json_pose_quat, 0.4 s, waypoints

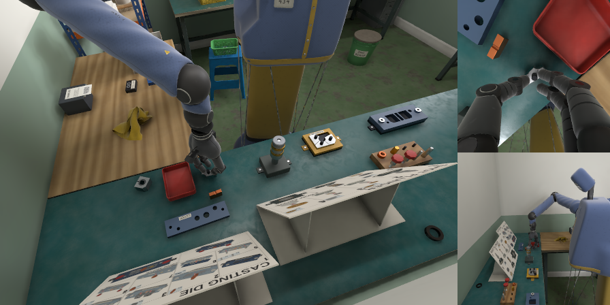R 600 -326 43, 0 -1 -100, -58 -82 0, 14, tips 0 -19 177, 15 18 178, -15 17 178. Base. Camera 1044 -218 721, -60 -5 -80, -1 100 -5
{"arm": {"position": [0.600, -0.326, 0.043], "rotation": [0.003, 0.953, -0.303, 0.002], "gripper": 0.014, "thumb": [0.000, -0.019, 0.177], "index": [0.015, 0.018, 0.178], "middle": [-0.015, 0.017, 0.178]}, "base": [0.000, 0.000, 0.000]}

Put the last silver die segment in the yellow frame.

{"arm": {"position": [0.600, -0.327, 0.043], "rotation": [0.000, 0.954, -0.300, 0.001], "gripper": 0.009, "thumb": [0.000, -0.014, 0.177], "index": [0.015, 0.013, 0.178], "middle": [-0.015, 0.013, 0.178]}}
